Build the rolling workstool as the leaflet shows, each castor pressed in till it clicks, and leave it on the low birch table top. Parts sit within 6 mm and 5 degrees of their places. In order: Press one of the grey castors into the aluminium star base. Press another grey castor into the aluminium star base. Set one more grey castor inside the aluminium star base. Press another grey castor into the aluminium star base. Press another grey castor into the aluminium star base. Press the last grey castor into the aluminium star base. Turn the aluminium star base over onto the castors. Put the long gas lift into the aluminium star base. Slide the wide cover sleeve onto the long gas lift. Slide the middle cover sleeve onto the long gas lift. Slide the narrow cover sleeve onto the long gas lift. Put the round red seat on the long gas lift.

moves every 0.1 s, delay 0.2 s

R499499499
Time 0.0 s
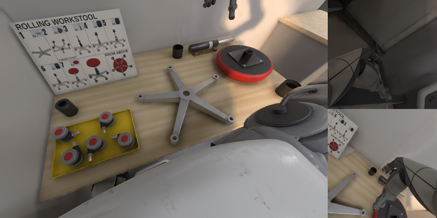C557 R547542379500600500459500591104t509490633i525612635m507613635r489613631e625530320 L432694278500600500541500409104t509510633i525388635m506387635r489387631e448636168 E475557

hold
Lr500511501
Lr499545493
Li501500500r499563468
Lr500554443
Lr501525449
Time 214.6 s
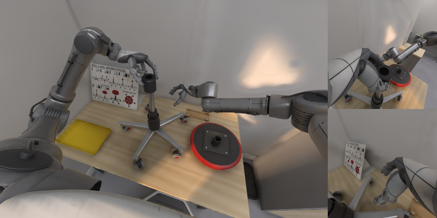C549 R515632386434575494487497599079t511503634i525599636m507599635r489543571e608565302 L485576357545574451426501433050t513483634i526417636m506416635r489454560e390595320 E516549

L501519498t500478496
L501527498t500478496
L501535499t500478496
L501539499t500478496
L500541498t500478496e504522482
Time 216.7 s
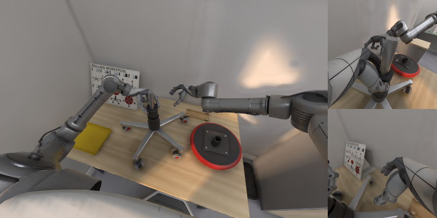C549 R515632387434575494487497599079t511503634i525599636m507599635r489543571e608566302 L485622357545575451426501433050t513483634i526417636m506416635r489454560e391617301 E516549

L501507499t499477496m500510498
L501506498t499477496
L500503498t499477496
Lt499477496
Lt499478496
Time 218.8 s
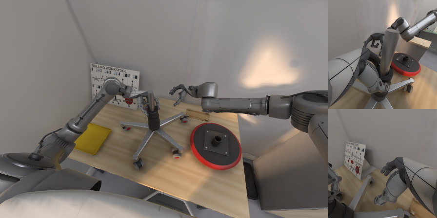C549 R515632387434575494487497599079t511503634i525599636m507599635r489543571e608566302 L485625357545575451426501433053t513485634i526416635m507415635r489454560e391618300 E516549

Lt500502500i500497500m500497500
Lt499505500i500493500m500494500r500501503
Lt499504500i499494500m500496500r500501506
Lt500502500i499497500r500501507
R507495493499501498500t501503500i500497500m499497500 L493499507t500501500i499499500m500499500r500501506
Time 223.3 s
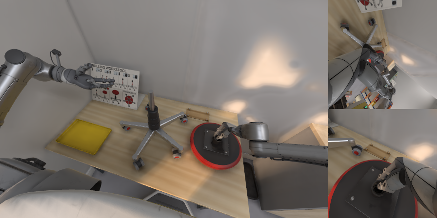C549 R580664337463592489516518597002t517541635i526559636m507560636r489543571e644564262 L435572361593468484464410475099t509506634i526391636m507392635r489456571e358588278 E516549

Rt509552464i493473485m497474483r500500497
R500495499t508552464r500500497 L500498499499500500500
R499479499t508551464r500500497 L500495498494498499500
R498459500t508551464m497473482r500501497 L499492495490497497500
R496445501t508551464i493472485r500501497e502455504 L499491493488497497500
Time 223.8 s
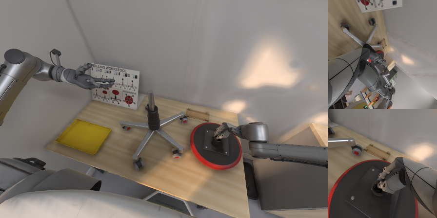C549 R580664336463592489516518597000t517543634i526558635m507560636r489544566e644565261 L435571361593467485464410476099t509506634i526391636m507392635r489456571e357587278 E516549

R495438500t508551464m497473482r500501497e500452504 L499491493487497497500e498492499
R494439502500501500500t508551464r500501497e499454504 L503492495487496497500e496493497
R491444502499502501500t508551464i493472484e496453504 L506494496489497497500
R489445503499503501500t508551464r500501499e494456504 L505495496493499498500
R487446503499504500500t508551464r500501499e494459503 L502498497
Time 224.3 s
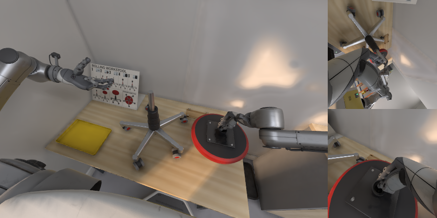C549 R577638337463593490517517597000t517543634i526558636m507560636r489545561e646546260 L436568360592460499460408495099t509506634i526391636m507392635r489456571e355584275 E516549

R484447502499504500500t508551464e491463504 L500499498499500500500
R482447503500504500500t508551464e490464505
R480449504499504500500t508551464
R478449505499504501500t508551464
R476451504499504501500t508551464
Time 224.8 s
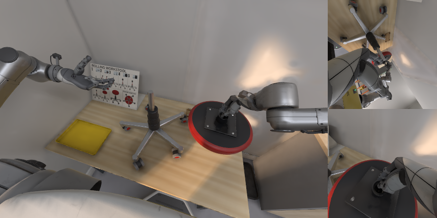C549 R569612339463593493525517595000t517543634i526558636m507560636r489546560e642527261 L437567360591459502459409500099t509506634i526391636m507392635r489456571e354582274 E516549

R474453505500504500500t508551464
R472455505500504500500t508551464e478471515
R470456506499505501500t508551464e475470516
R468457506499505501500t508551464e473471517
R467460506500505500500t508551464e471472518
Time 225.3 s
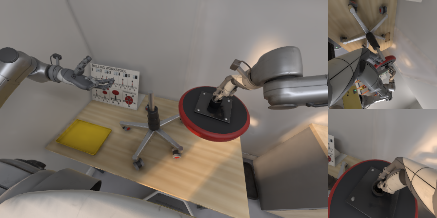C549 R555588343462592496533517593000t517543634i526558636m507560636r489546560e634512267 L437567360591459502459409500099t509506634i526391636m507392635r489456571e354582274 E516549

R466462507500505500500t508551464e469473518
R465463507500505501500t508551464e467475517
R463465507500505501500t508551464e464476517
R461467507499505501500t508551464e460477518
R460470507499506501500t508551464e459481519
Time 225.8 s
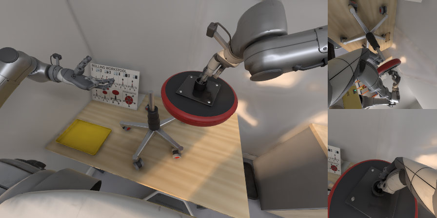C549 R535570348462592500542517589000t517543634i526558636m507560636r489546560e619497276 L437567360591459502459409500099t509506634i526391636m507392635r489456571e355582274 E516549

R458471508500506501500t508551464e457482518
R457474508500506501500t508551464e455484517
R457477508500506501500t508551464e453487516
R456480508500507501500t508551464e451491516
R456483508500507501500t508551464e450493515
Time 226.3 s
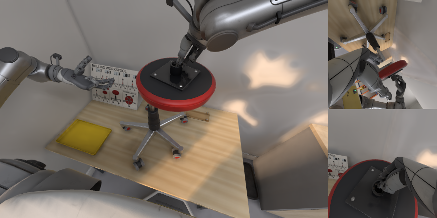C549 R512557354462592504551518584000t517543634i526558636m507560636r489546560e597486286 L437567360591459502459409500099t509506634i526391636m507392635r489456571e355582274 E516549

R458487507500507501500t508551464e451496514
R463491505500507501500t508551464e455500512
R479493502t508551464e471502507
R495494499t508551464e489502503
R504494498500500501500t508551464e497501502
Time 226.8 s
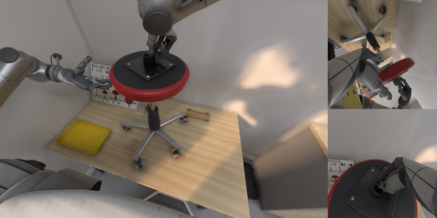C549 R489553359463592508562518577000t517543634i526558636m507560636r489546560e572482293 L437567360591459502459409500099t509506634i526391636m507392635r489456571e355582274 E516549

Rt508551464
Rt508551464
Rt508551464
Rt508551464
Rt508551464
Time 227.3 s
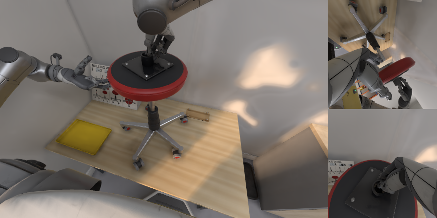C549 R489552360463592509562518576000t517543634i526558636m507560636r489546560e570482293 L437567360591459502459409500099t509506634i526391636m507392635r489456571e355582274 E516549

Rt508551464 L502498497
R503494497t508551464
Rt508551464 L501498497
Rt508551464
Rt508551464
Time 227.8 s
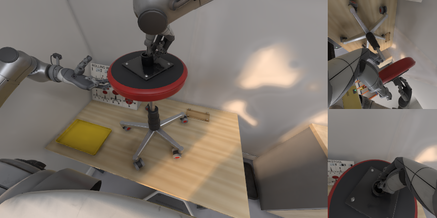C549 R489552360463592509562518576000t517543634i526558636m507560636r489546560e570482293 L437567359591459502459409500099t509506634i526391636m507392635r489456571e355582274 E516549

Rt508551464
Rt508551464
Rt508551465 Lt500501500i500499500m500499500r500501505
Rt508551465 Lt500502500i500498500m500498500r499499526
Rt508551465 Lt500503499i499497499m500496500r498471554
